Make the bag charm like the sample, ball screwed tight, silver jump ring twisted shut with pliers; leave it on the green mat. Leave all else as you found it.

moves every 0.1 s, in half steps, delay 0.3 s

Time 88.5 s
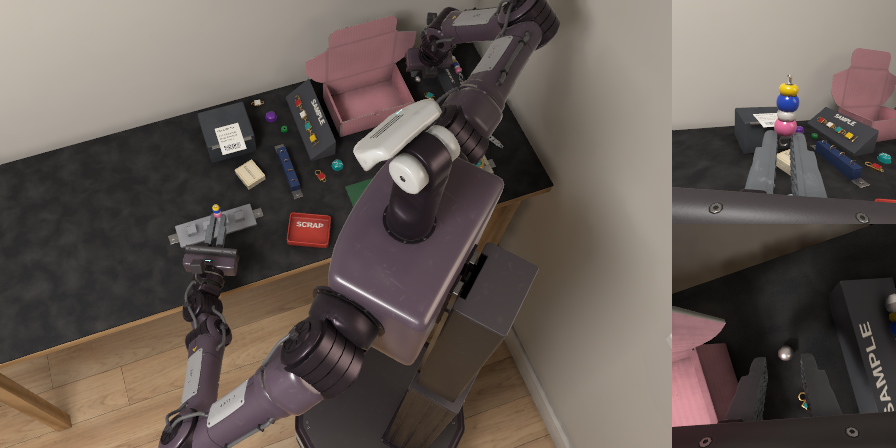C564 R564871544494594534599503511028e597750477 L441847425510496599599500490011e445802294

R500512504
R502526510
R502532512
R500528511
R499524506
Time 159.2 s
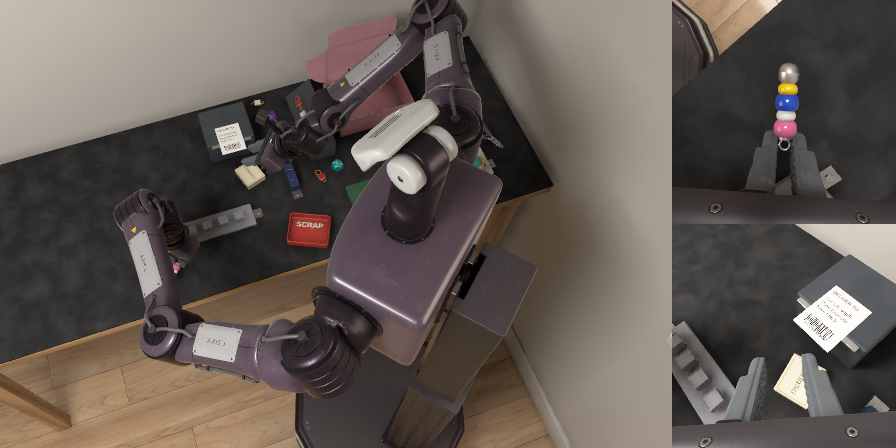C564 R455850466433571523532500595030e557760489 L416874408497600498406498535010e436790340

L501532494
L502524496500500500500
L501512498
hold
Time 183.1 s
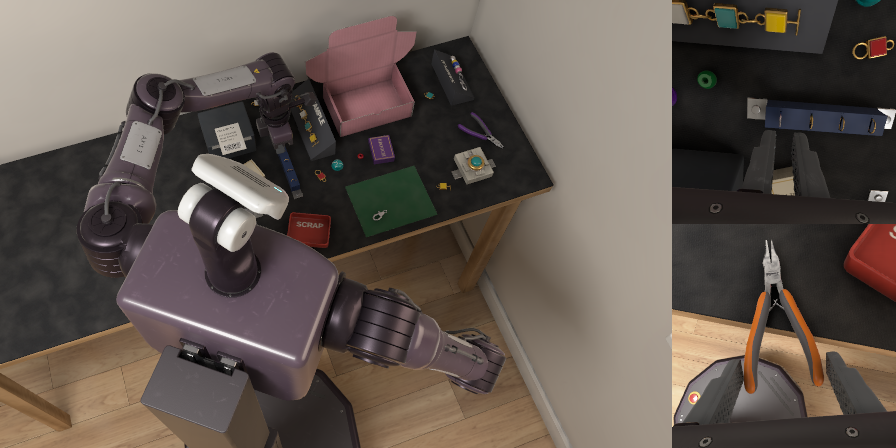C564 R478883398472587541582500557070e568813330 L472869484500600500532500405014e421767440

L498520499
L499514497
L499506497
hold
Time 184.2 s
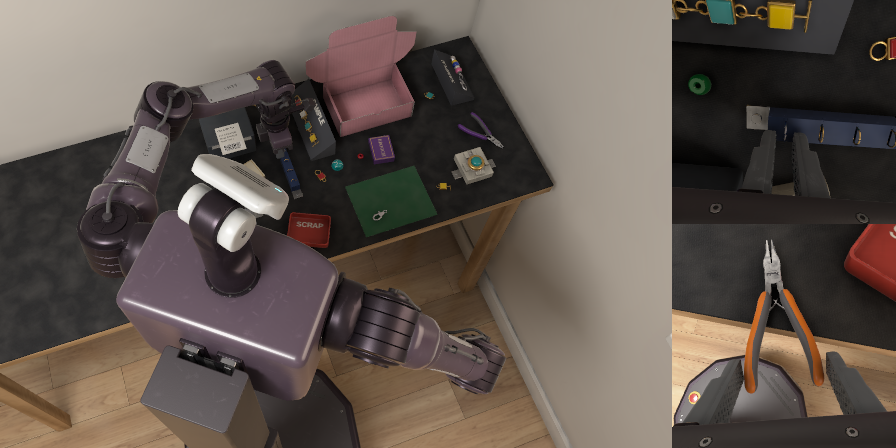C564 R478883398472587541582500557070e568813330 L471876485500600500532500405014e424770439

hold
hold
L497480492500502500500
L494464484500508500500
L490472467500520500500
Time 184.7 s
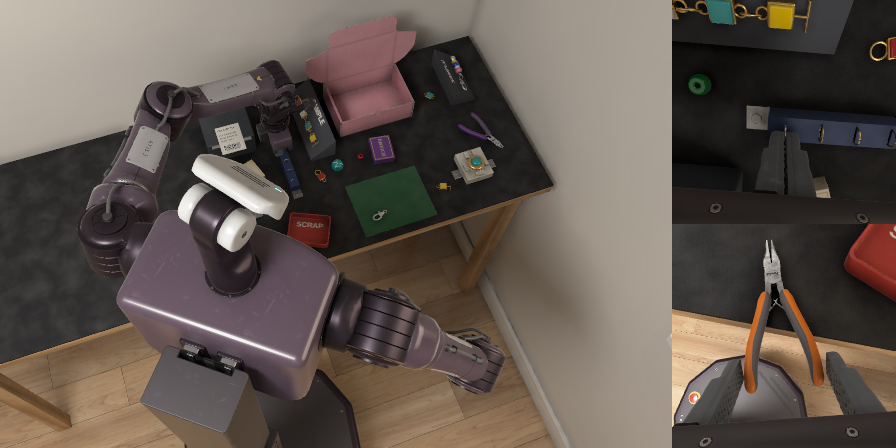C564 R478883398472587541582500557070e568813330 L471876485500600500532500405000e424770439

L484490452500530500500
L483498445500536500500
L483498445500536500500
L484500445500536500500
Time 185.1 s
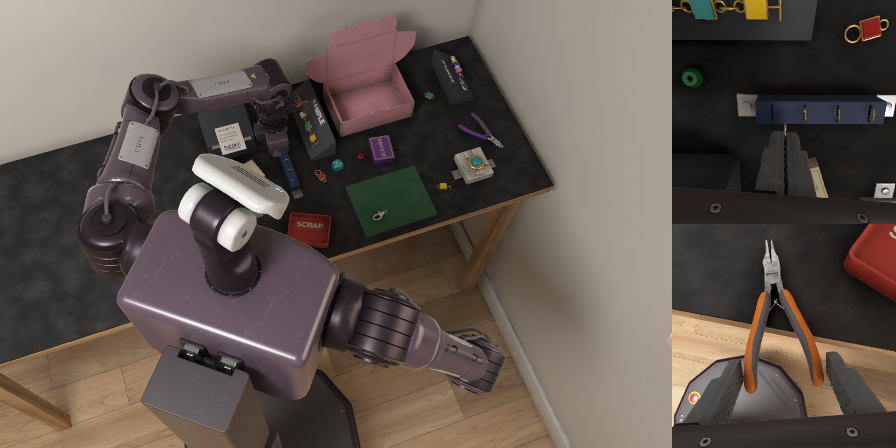C564 R478883398472587541582500557070e568813330 L470871480500600500522500402000e418766440

L484500445500536500500
L483500445500536500500
L483498445500536500500e477486499
L485498443498538499500e481484498
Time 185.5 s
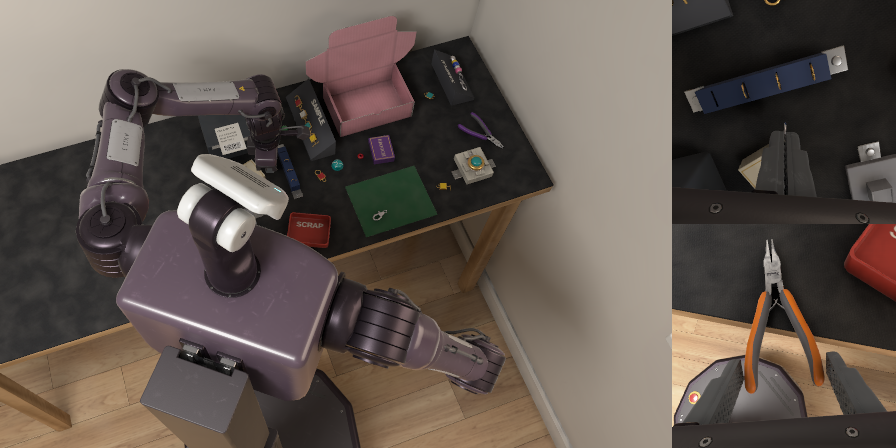C564 R478883398472587541582500557070e568813330 L466871468500600500494500400000e409764441

L484500445498536499500e486486498
L484500445500536500500e486492498
L484500445500536500500
L483500445500536500500
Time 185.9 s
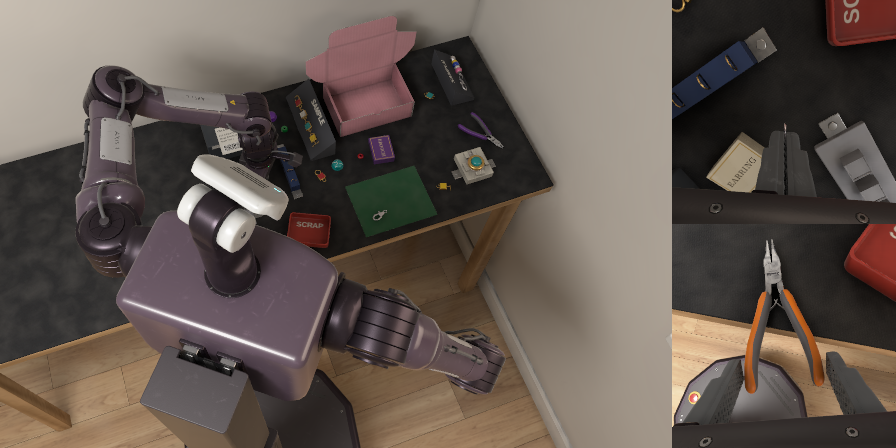C564 R478883398472587541582500557070e568813330 L462871454500600500462500407000e402760440

L483498445500536500500
L483500443500536500500
L484498445500536500500
L487500449499534502500
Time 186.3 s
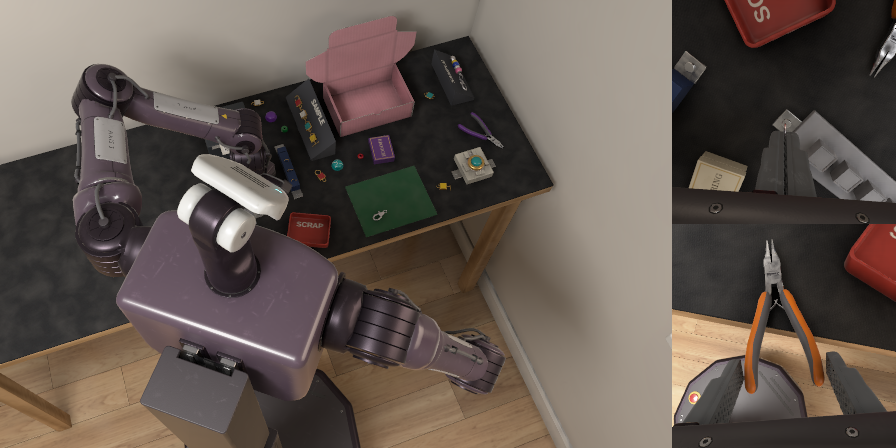C564 R478883398472587541582500557070e568813330 L458871442500600500438500422000e398758440

L492506453500530500500
L502520460500518500500
L511534465
L513536475
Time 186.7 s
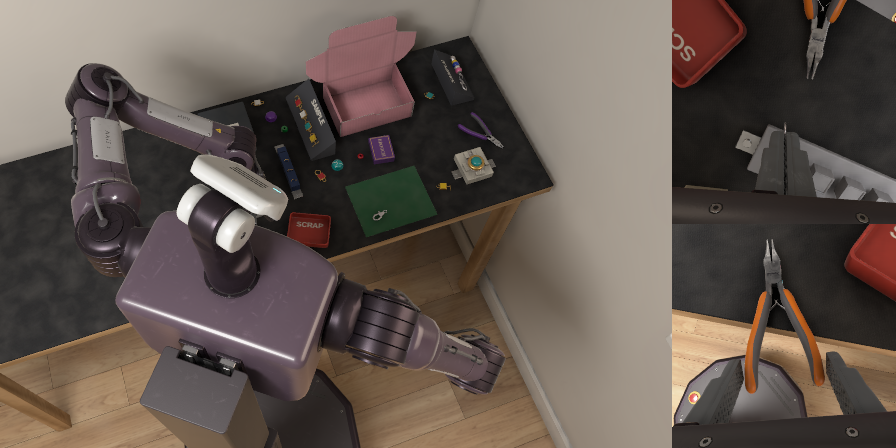C564 R478883398472587541582500557070e568813330 L456872431500600500420500440000e397758439

L508530486
L505518493
hold
hold
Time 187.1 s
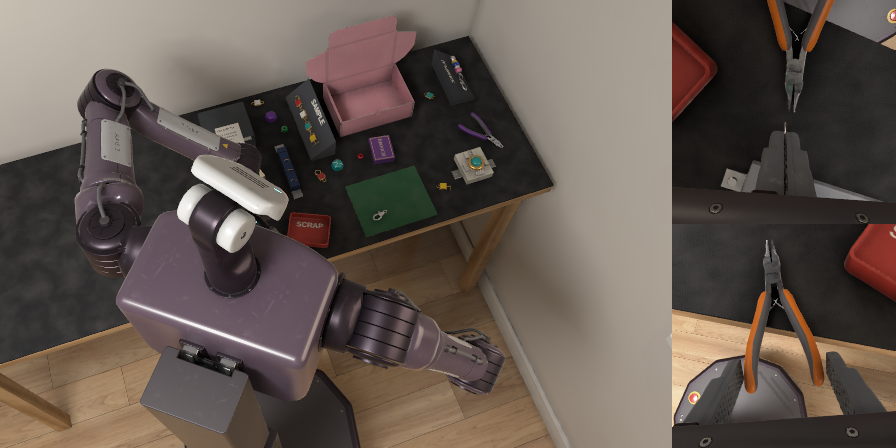C564 R478883398472587541582500557070e568813330 L458879426500600500418500442000e402763440

hold
hold
hold
L498498499
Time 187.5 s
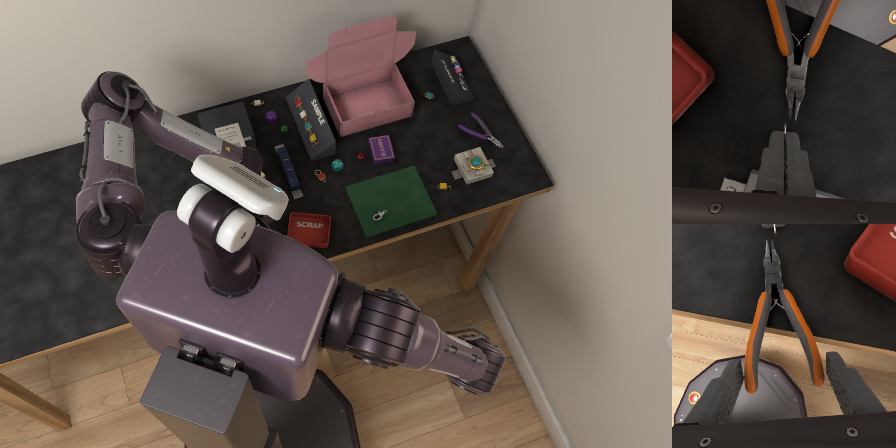C564 R477883398472587541582500557070e568813330 L458880426500600500418500442000e402764440

hold
L498500499
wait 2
L493500495
L490500493500498500500
L492500494500496500500
hold
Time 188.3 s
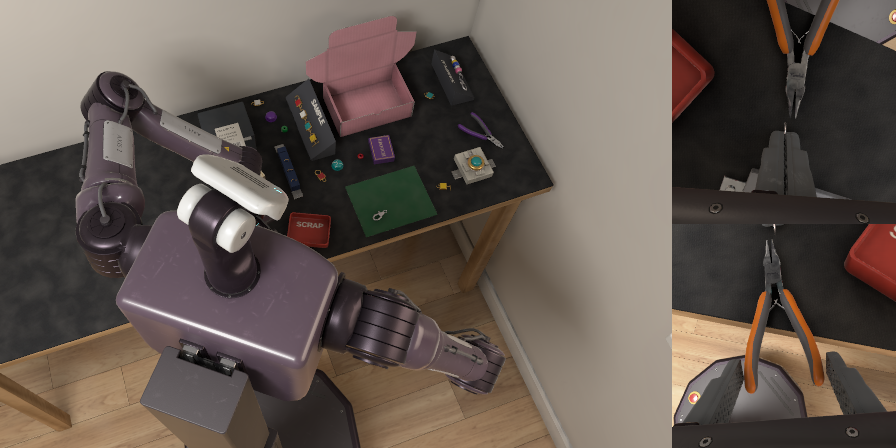C564 R478883398472587541582500557070e568813330 L458880426500600500418500442000e402764440

hold
L501498498
hold
L502498494
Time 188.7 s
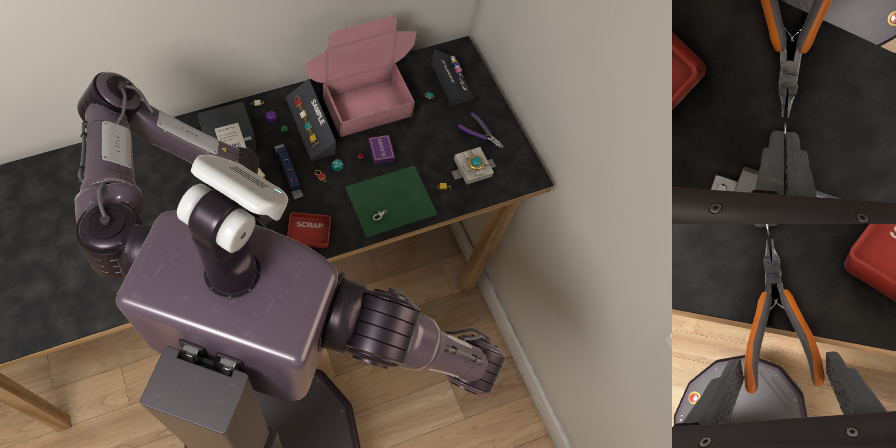C564 R478883398472587541582500557070e568813330 L457880425500600500419500441000e401764440

L506498492
L507498488
L507498488
hold
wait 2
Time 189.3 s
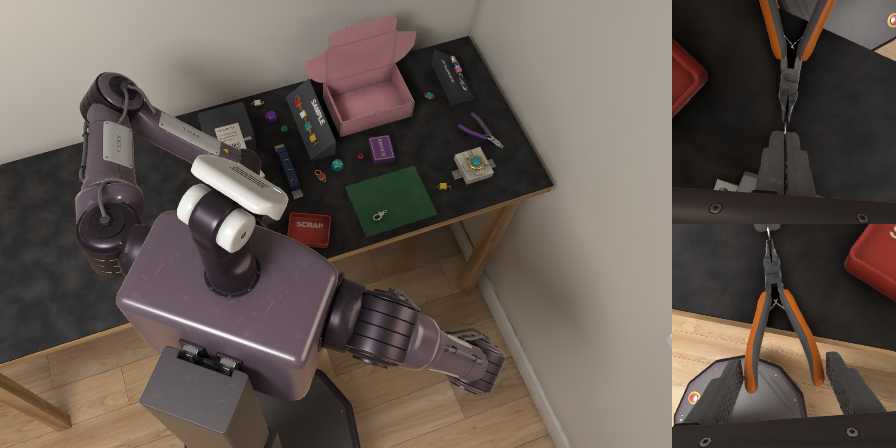C564 R478883398472587541582500557070e568813330 L458880423500600500419500441000e402765440

R498500499500496500500
R498500499500494500500
hold
hold
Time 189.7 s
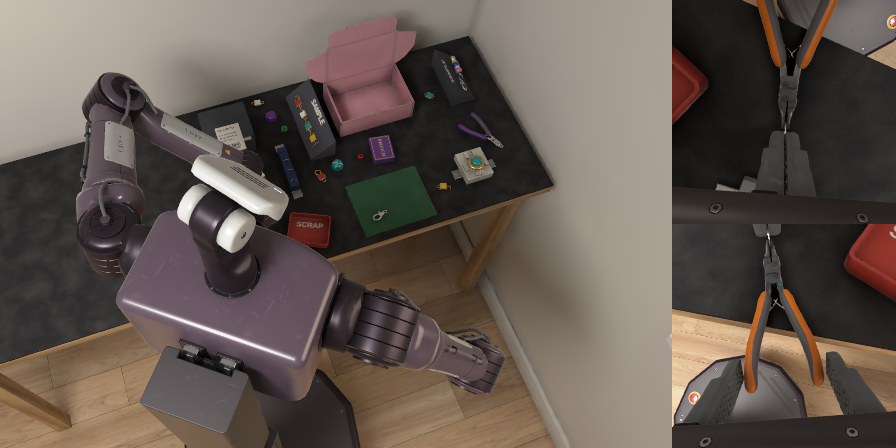C564 R478883398472587541582500557070e568813330 L458880423500600500419500441000e403765440

hold
hold
R499500497
R500500496
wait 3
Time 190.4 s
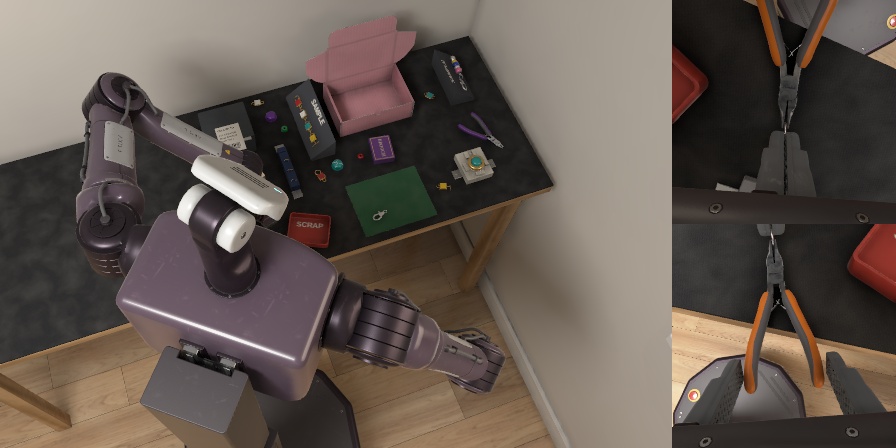C564 R477883398471587540580500559070e568813330 L458880423500600500419500441000e402765440

R501500498500500500460
R501500498500500500460
R499500497500500500460
hold
R499500497500500500490
R499498497500500500490
R499498497500500500490
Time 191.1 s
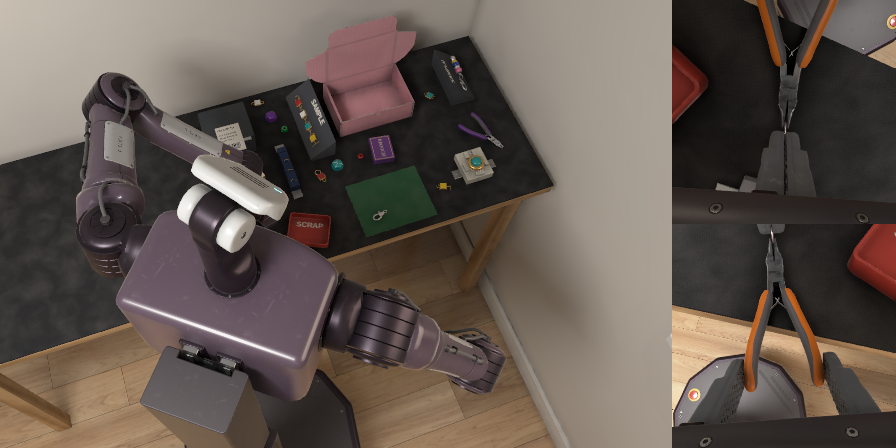C564 R478883398470587540580500559058e568813330 L458880423500600500419500441000e402765440

R498500499502500501490
hold
hold
hold
hold
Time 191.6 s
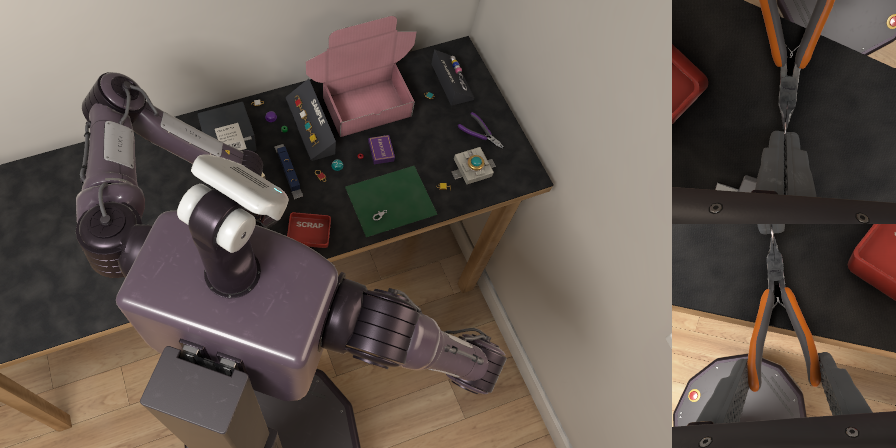C564 R477883398470586541581500559056e568813330 L458880423500600500419500441000e402765440

L499500497500500500512
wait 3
R499498497500500500500
hold
hold
R501500498
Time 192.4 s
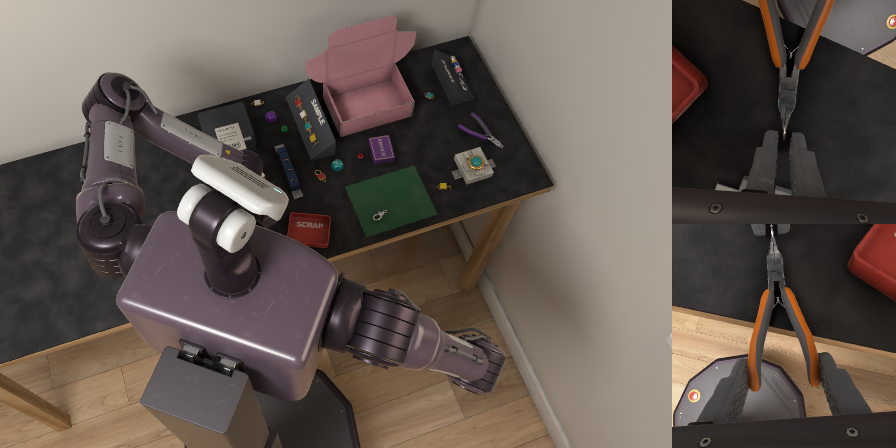C564 R477883398470586541581500559056e568813330 L458880423500600500419500441012e402765440

L501500498
L501504498
L501506498
hold
L498500499
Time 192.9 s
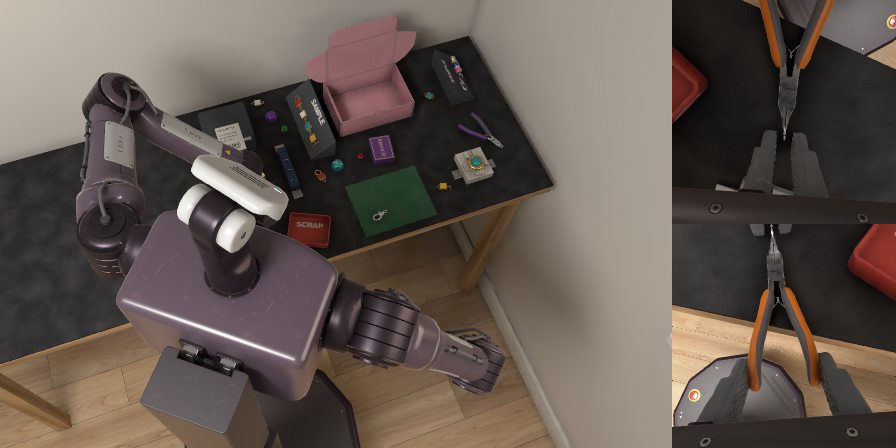C564 R478883398470587540581500559056e568813330 L458880423500600500419500441012e403765440

hold
hold
L501498498500498500488
hold
hold
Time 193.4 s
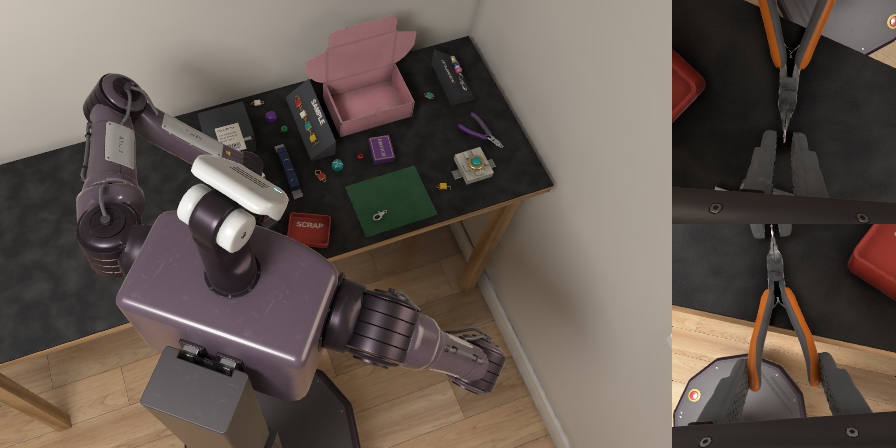C564 R478883398470587540581500559056e568813330 L458881423500600500419500441012e403765440

hold
hold
hold
hold
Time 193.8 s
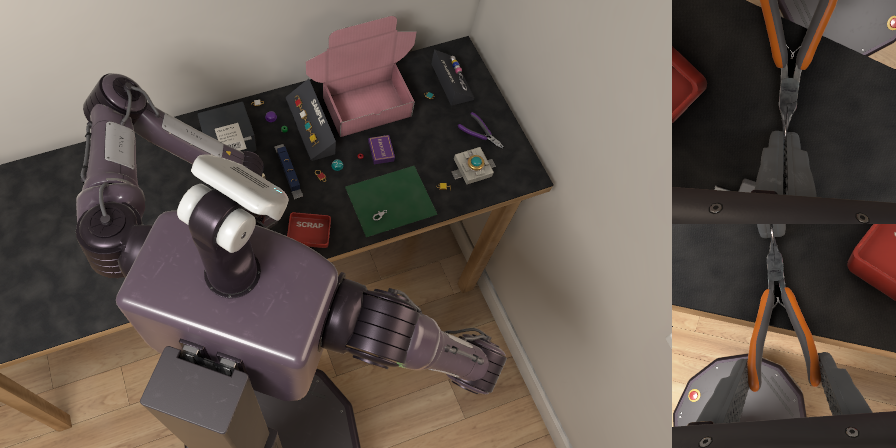C564 R478883398470587540581500559056e568813330 L458881423500600500420499440001e403765440

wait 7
R498496499 L498496499
R498492499 L498492499
R500486500504500495500 L499486497501500498500
R500482500512500488500 L499482497
R500482500517500481500 L499482497
R500484500516500479500 L499484497501500498500
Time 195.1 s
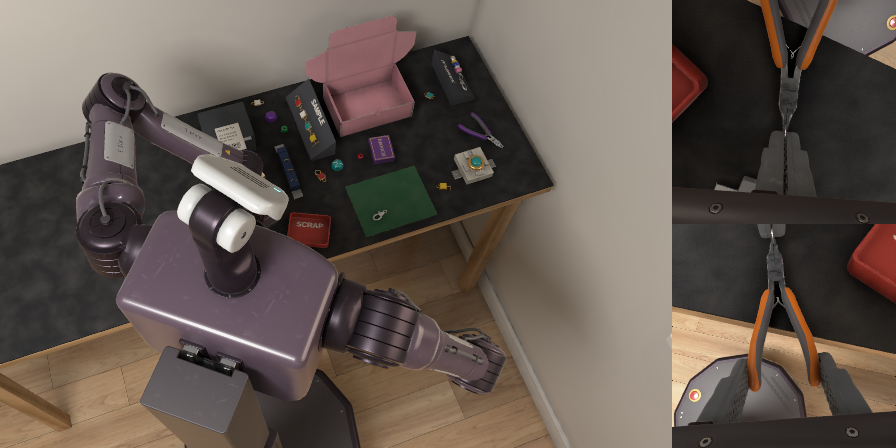C564 R478882398472587541580498559056e568813330 L458880423500600500420500440001e402764440

R500486500516500479500e495490583 L501486498
R498486499518498479500e487480616 L501488498503500499500
R499488502517498477500e468472634 L501488498
R498488499516498479500e445462646 L501486498501500498500
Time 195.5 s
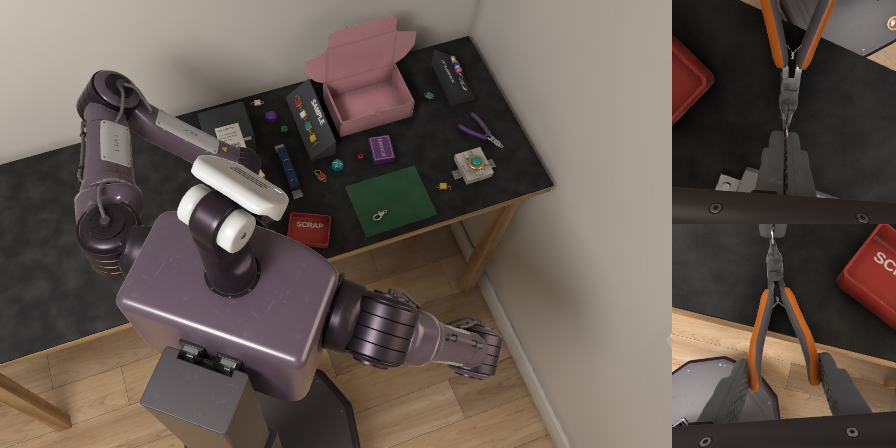C564 R478878398485584552579479557056e568812342 L458876423501600500420501440001e400762440

R497488497516498479500e421450647 L501486498e496488500
R497488497516498479500e410436631 L499488497e496488500
R499488497514498478500e428434595 L499488497502500496500e494490499
R501490498516498479500e455454554 L502488496e492494499
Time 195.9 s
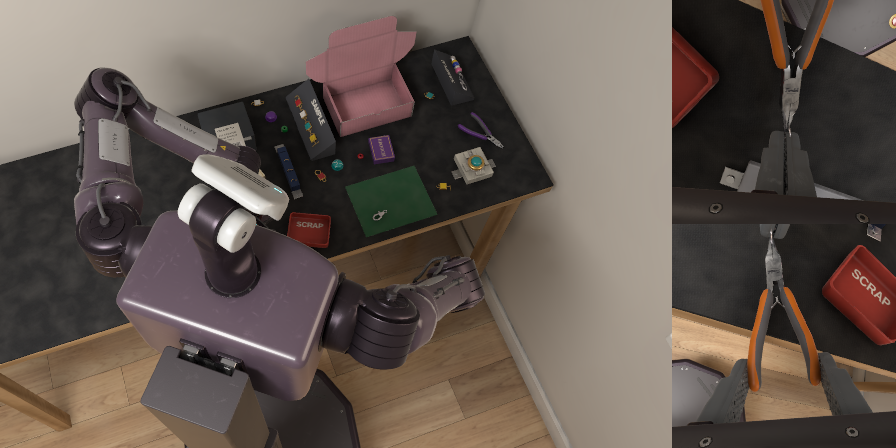C564 R478876398498578562574459553057e556803375 L458874423501600502420502441001e400761440

R503488497516500479500e463478530 L503488497
R503488497516500479500e465494515 L503486497
R501488498516498479500e466502509 L501488498501500498500
R500488500516498479500e468508504 L501490498
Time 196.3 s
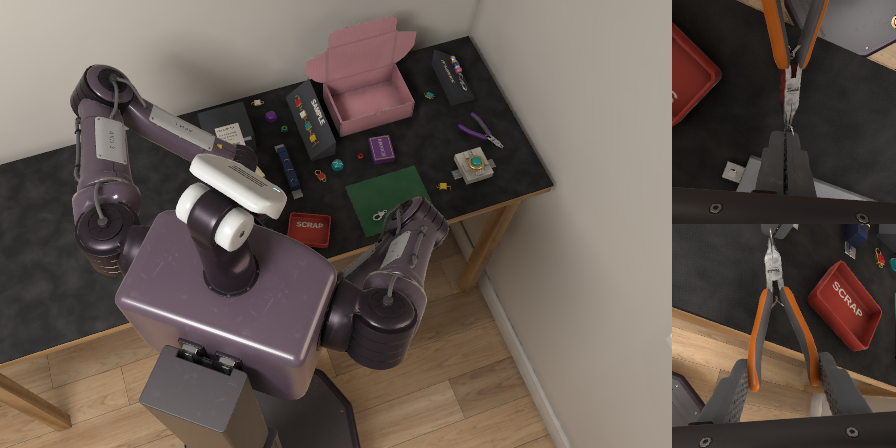C564 R478874399509570570566443549056e544792389 L458872423503600503419504441001e399759440

R499490497514500482500e476510500 L501490498
R499494497
hold
hold
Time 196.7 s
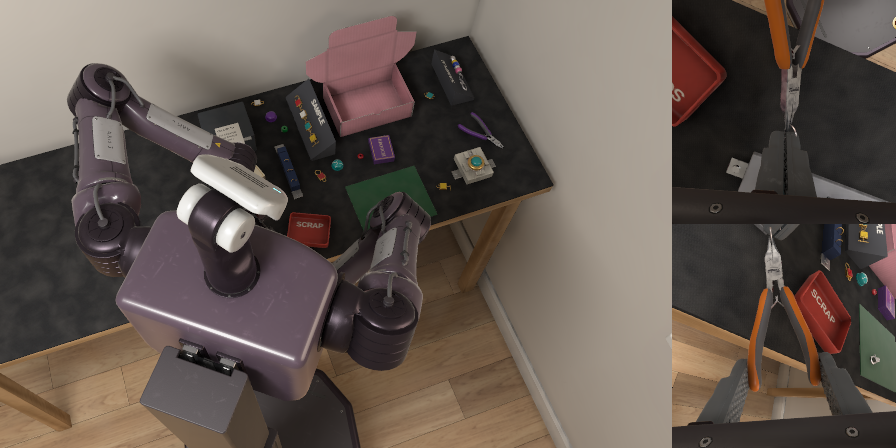C564 R479871399520558579555426540056e534793392 L458869423504600503419505441001e398758439

hold
L501498498500498500512
hold
hold
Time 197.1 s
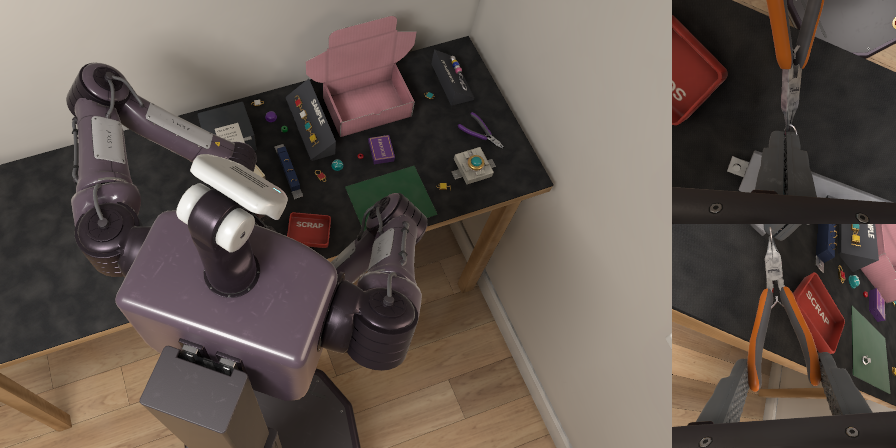C564 R479871399521557579555426539056e534793392 L458869423504600503419505441001e398758439

hold
L500500496
hold
hold
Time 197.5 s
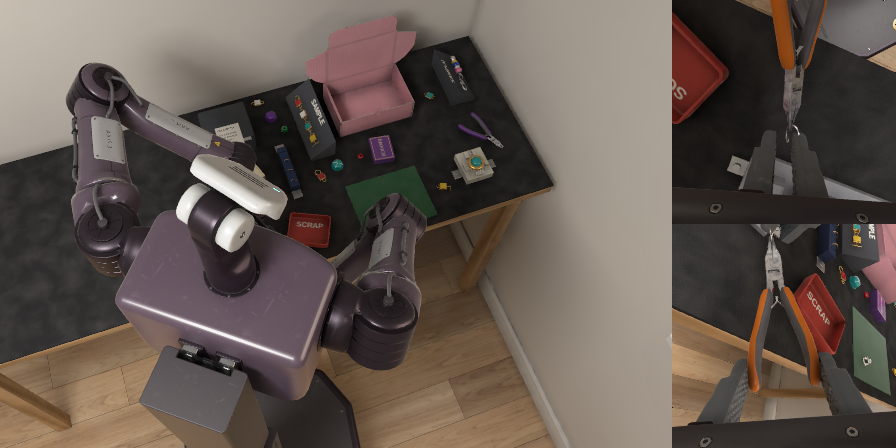C564 R479871399521557579554426540056e534793392 L458869423504600503420505440013e398758439

hold
hold
hold
L502498496
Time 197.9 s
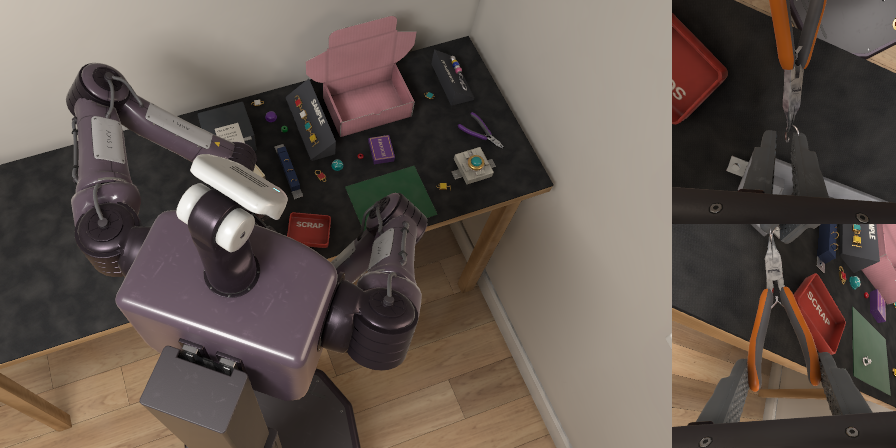C564 R479871399520557579554426540056e534793392 L458869423504600503420505440012e397758439

hold
hold
L489488510501498498521
L479478524502496496500
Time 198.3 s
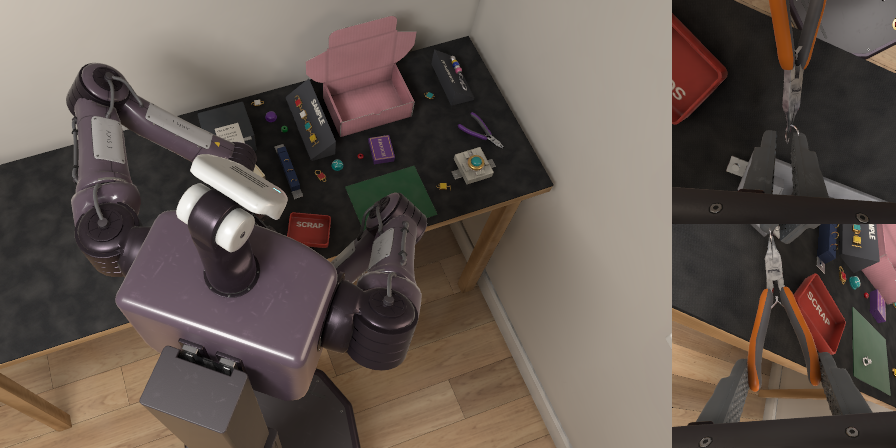C564 R479871399520557579554426540056e534793392 L458869423504600503420505440012e398758439

L485480529502484494500
R501498498 L498486525506474492500
R505492504 L504490526508468491500
R510486511 L505490524508466491500
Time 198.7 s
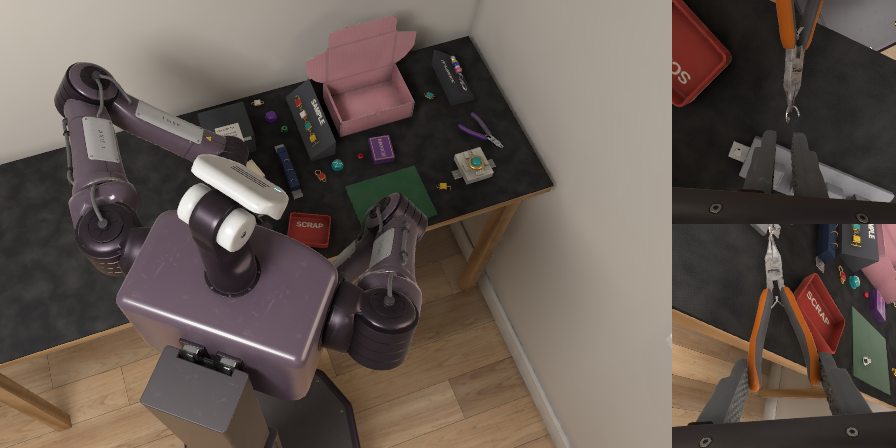C564 R479871399521557579554426539056e534793392 L455866427506600504422507438013e393756438

R515480520e535484500 L507490525507468490500
R519474526e547482497 L505490524507468490500
R525468533e555478493 L503490523508468491500
R528462541502498501500e560472491 L503488523508468491500
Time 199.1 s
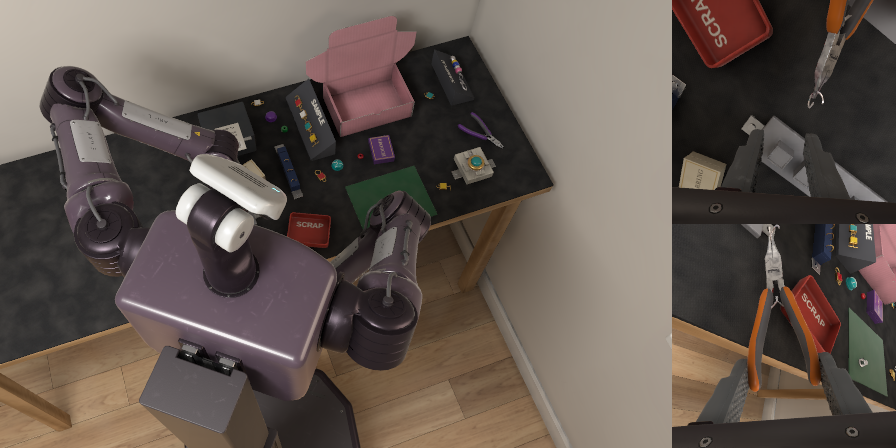C564 R480868402520557579554426540056e538791392 L456864434512599512443517420033e386756436

R532456547 L505488524507468488500
R536452553 L505490524506468485500
R537450555502498501500 L505490524505468485500
R537448555503498503500 L505488524503470484500
